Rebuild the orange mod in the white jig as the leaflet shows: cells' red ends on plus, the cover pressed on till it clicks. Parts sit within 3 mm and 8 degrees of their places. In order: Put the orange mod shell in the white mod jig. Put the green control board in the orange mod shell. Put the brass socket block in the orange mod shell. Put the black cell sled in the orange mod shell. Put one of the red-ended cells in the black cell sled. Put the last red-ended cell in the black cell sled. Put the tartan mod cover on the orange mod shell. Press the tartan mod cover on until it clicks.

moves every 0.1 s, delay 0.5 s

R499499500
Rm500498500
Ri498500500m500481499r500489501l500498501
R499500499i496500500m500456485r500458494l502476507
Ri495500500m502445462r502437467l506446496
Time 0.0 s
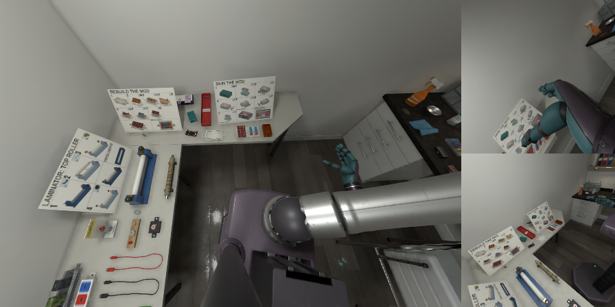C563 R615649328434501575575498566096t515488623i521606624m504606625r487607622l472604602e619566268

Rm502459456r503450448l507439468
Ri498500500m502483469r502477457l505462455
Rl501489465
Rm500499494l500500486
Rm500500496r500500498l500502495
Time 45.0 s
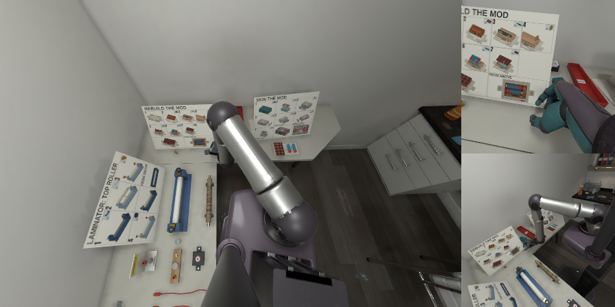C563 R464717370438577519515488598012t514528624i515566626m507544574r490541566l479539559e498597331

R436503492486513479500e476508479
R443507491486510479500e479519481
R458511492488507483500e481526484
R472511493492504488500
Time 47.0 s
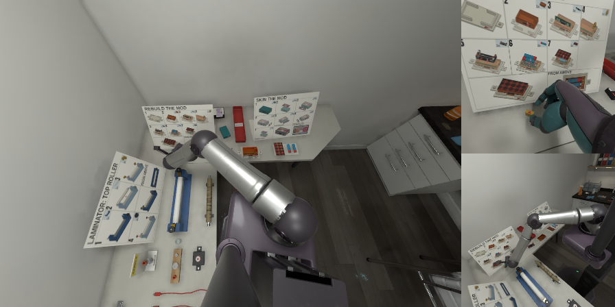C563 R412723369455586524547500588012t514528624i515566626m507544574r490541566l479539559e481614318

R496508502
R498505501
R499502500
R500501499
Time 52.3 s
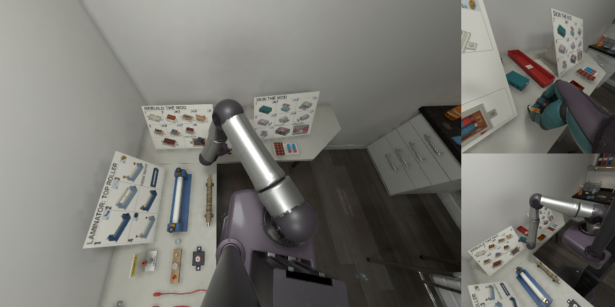C563 R489718374486590541586491550000t516535624i517555626m507545563r490543556l478542551e504592334

R570501500499520497500
R562504500499515498500
R551506499499512499500e522505507
R536508499499508499500
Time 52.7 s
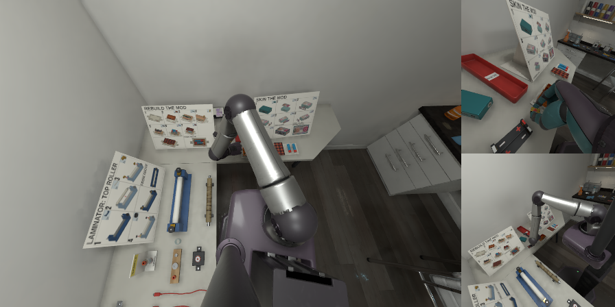C563 R515717374504591542597487520000t516535624i517555626m507545563r490543556l478542551e514592339

R522509499
R511508499
R506505499
hold
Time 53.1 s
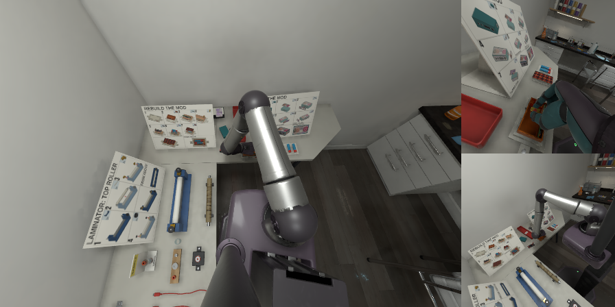C563 R538719374515591538599484497000t516535624i517555626m507545563r490543556l478542551e524593342

hold
hold
hold
hold
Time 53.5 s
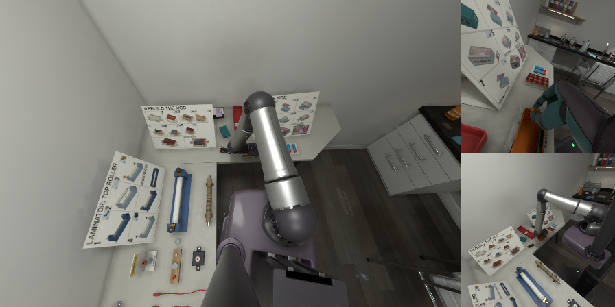C563 R544721374518591537598484493000t516535624i517555626m507545563r490543556l478542551e526595343

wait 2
R500500499
R500501500499498501500
R500501500499497501500
R501501500499497501500
R501501499
R501502499
R500504499500499500500
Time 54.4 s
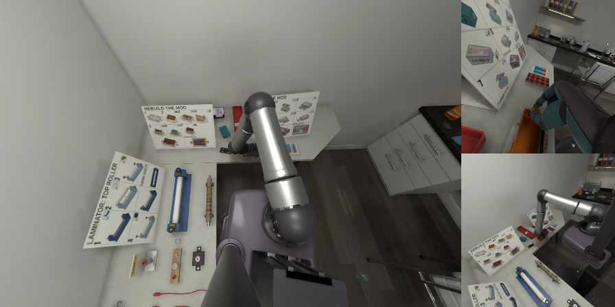C563 R544722374517591537598484494000t516535624i517555626m507545563r490543556l478542551e526596343

R500504499
R502504499
R504502499
R506502499
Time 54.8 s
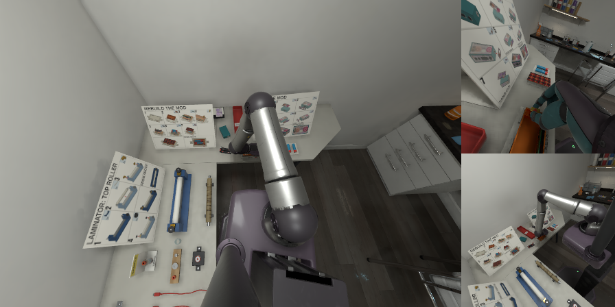C563 R544723375516592536599484497000t516535624i517555626m507545563r490543556l478542551e527596343

R505502499
R503504499
R501504499
R501504499
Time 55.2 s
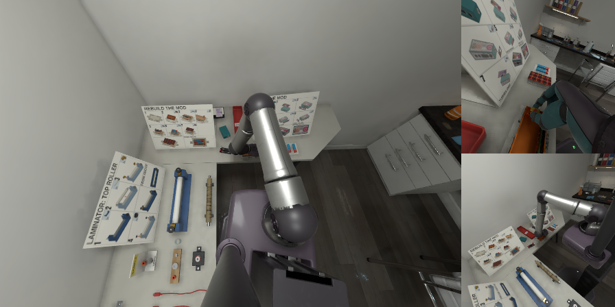C563 R545724375516592536599484497000t516535624i517555626m507545563r490543556l478542551e526597343

R501502499
R501501500
R501500501
R501500500502500500500
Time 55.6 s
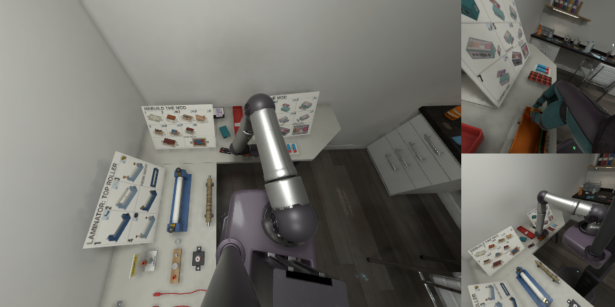C563 R545725375516592536599484497000t516535624i517555626m507545563r490543556l478542551e527598344

R501500498506500500500
R501500496509499501500
R501501495512499501500
R501501495511499501500
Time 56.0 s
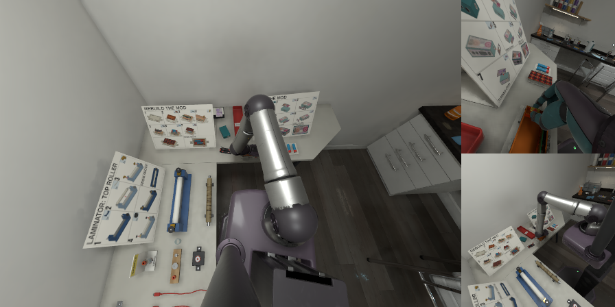C563 R546726375516592536599484497000t516535624i517555626m507545563r490543556l478542551e527599344

hold
hold
hold
hold
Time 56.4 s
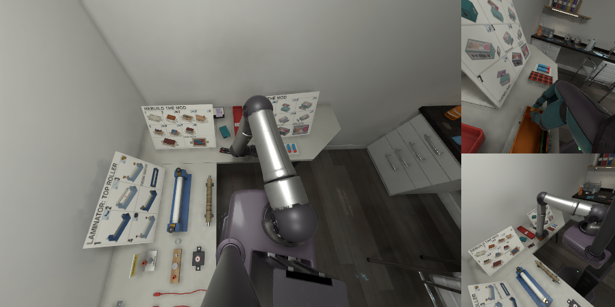C563 R546726375515589544599485497000t516535624i517554626m507545563r490543556l478542551e524600343

hold
Rt501506498i500494498
Rt500501500i500499500
Rt500498500i500502500
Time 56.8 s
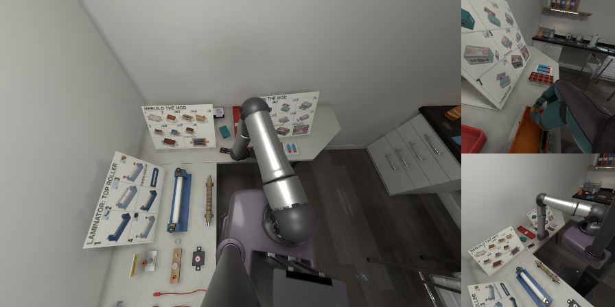C563 R546726374514586549599486496000t516535624i517554626m507545563r490543556l478542551e523601343

Rt500496500i500504500
Rt500495499i499509499m500500502r500499502l500499501
R501499499i498509499m500499505r500500504l500499503
Rt499500500m500499504r500499503l501498506
Ri499501500m500499507r500498506
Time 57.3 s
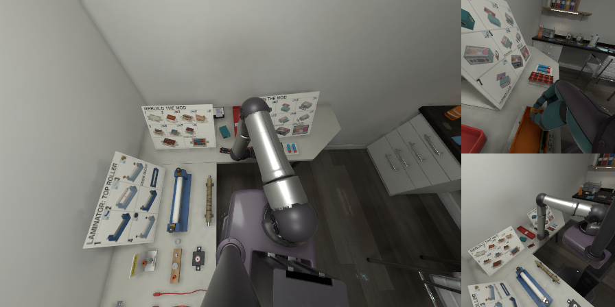C563 R546726374514586549599486496002t516533625i517555626m507545563r490543556l478542551e522601343

Rm500500504l500500502
Rm500501504r500499505l500500502
Rm500500502r500500502l501499502
R501498499i500499500m500500502r500500502l501499503
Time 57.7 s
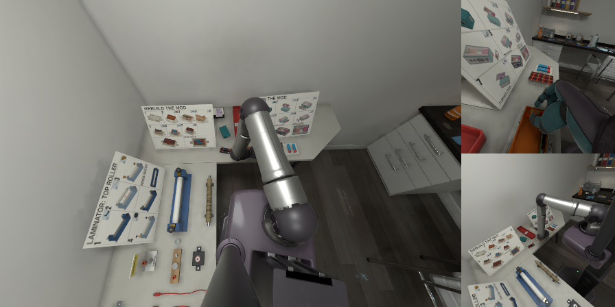C563 R546726374514586549599486496010t516529624i516564625m507544567r490542559l478540554e523601343

R501497499m499500502
R501496499m499500502
hold
R501497499m500500501
R500497499
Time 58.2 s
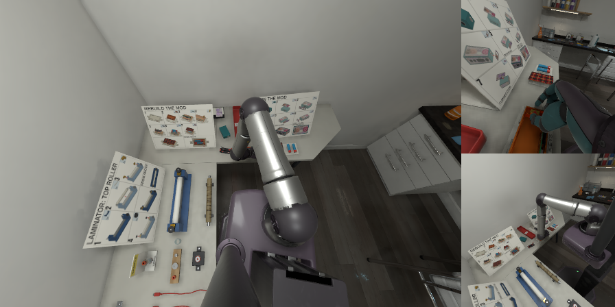C563 R546726374514586549599486496008t515530624i515564625m507544572r490540565l479539558e523601343

hold
hold
R501499499
hold
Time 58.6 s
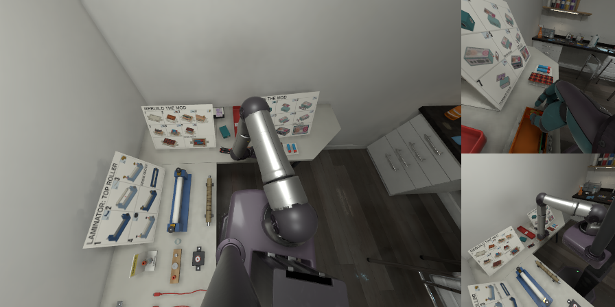C563 R546725374514586549599486496008t515530624i516563625m506543574r490540566l479539559e523600343

hold
hold
hold
R495492498503499500500
R487485497507498500500
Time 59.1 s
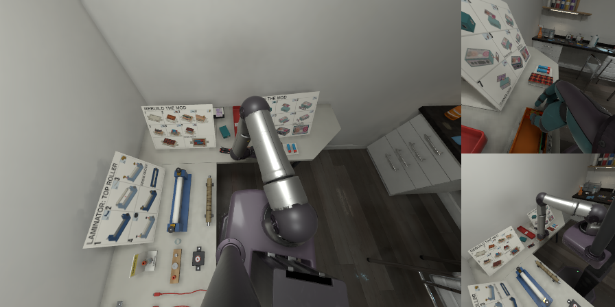C563 R546725374514586549599486496008t515530624i516563625m506543574r490540566l479539559e523599343

R472484495514497500500
R458489493520496501500t500494500i500507500
R444496492525495502500t500482500i500519500
R435501491527496503500t500471500i499529500
R430503492524499504500t501471500i500528500
R428503493519503506500i500518500
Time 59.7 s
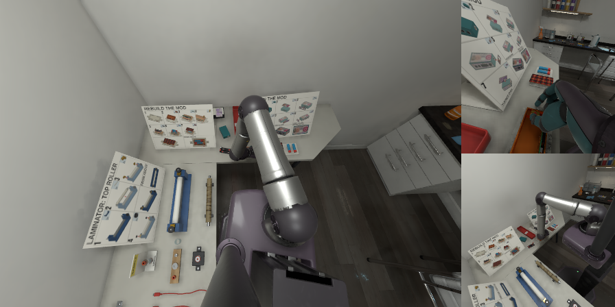C563 R542721374514583555599486497008t515530624i516563625m506543574r490540566l479539559e519598342

R431502492511506507500t500487499i500511499
R435503491504509508500
R444502492497510507500
R453502494494511506500
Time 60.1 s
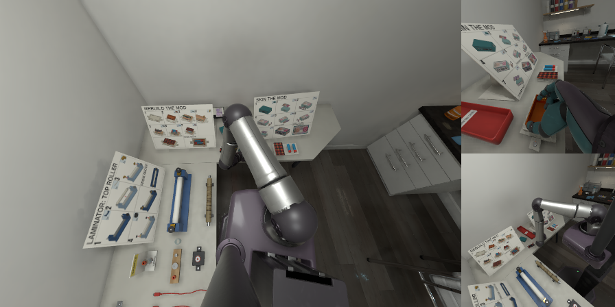C563 R522720373509565576599489498049t515504625i515592626m506544574r490540566l479539559e504606336

R469504497494508504500
R482507498496505502500
R493507498498502501500
R497505498499501501500
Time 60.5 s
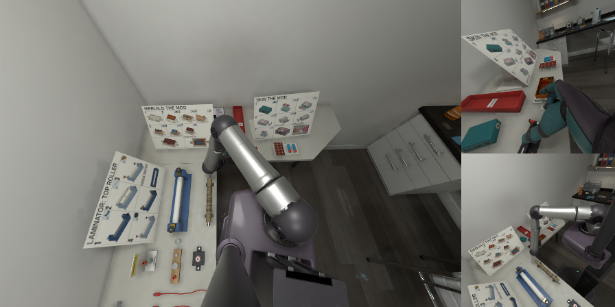C563 R501721371511559580599497488067t515491624i515602625m506544574r490540566l479539559e496611332

hold
hold
hold
hold
